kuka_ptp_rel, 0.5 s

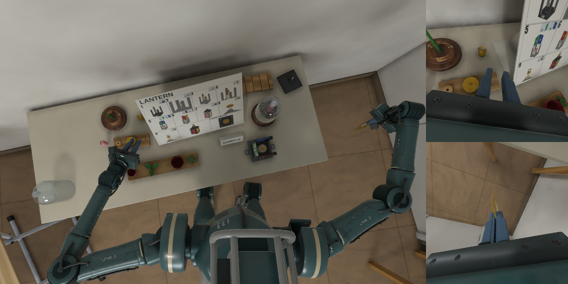R joints 93 61 -91 53 -90 92 -141, 508 -559 910, 0 -1 -100, 74 67 -1, 1. L joints 57 112 -83 125 -91 13 -2, 389 437 886, 75 -20 -63, -24 -97 2, 19. Torso joints 321. Base. Camera 288 101 1922, 11 0 -99, 4 -100 0

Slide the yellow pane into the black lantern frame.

R: PTP_REL {A1 0.42, A2 1.91, A3 0.28, A4 6.17, A5 -0.04, A6 0.69, A7 8.95}
R: GRIP(0.3)
